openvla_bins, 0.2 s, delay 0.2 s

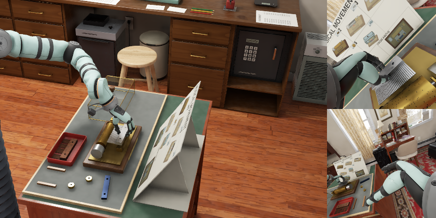R -559 166 1134, 49 -9 87, 80 45 -40, 81, tips 13 -10 103, 18 89 104, 3 90 105. L -154 90 1573, -6 80 60, -97 -17 14, 19, tips 12 -24 104, 17 -55 105, 3 -56 105. Base. Camera 1894, 4 -81 -58

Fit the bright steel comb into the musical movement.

128 128 128 128 128 128 255 128 128 128 128 128 128 128 128 128 127 129 128 128 128 128 11 128 128 128 128 128 128 128 128 128 128 128 128
